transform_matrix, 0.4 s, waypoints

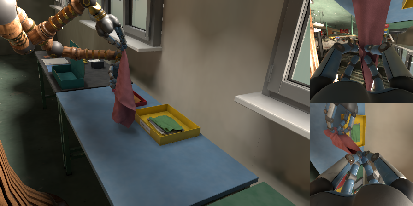R 624 -35 527, 60 0 -80, 57 -70 43, 1, tips 0 -9 182, 10 4 181, -2 12 184, -11 -1 184. L 625 24 294, -38 -85 -37, 75 -5 -66, 34, tips 0 27 179, 27 0 179, 0 -26 179, -26 0 178. Base. Camera 104 -1315 808, 46 79 -40, 88 -48 6
right matrix: 0.561 0.566 0.604 0.624 0.711 -0.703 -0.002 -0.035 0.424 0.431 -0.797 0.527; gripper: 0.001; thumb: 0.000 -0.009 0.182; index: 0.010 0.004 0.181; middle: -0.002 0.012 0.184; ring: -0.011 -0.001 0.184
left matrix: -0.537 0.753 -0.379 0.625 0.529 -0.049 -0.847 0.024 -0.657 -0.656 -0.372 0.294; gripper: 0.034; thumb: 0.000 0.027 0.179; index: 0.027 0.000 0.179; middle: 0.000 -0.026 0.179; ring: -0.026 0.000 0.178
base: 0.000 0.000 0.000

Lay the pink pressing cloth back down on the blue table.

right matrix: 0.561 0.566 0.604 0.624 0.711 -0.704 -0.001 -0.035 0.424 0.430 -0.797 0.527; gripper: 0.000; thumb: 0.000 0.008 0.173; index: -0.009 0.000 0.170; middle: 0.000 -0.011 0.171; ring: 0.013 0.000 0.171
left matrix: -0.538 0.753 -0.379 0.617 0.529 -0.048 -0.847 0.006 -0.657 -0.656 -0.373 0.285; middle: 0.000 -0.027 0.179; ring: -0.027 0.000 0.179
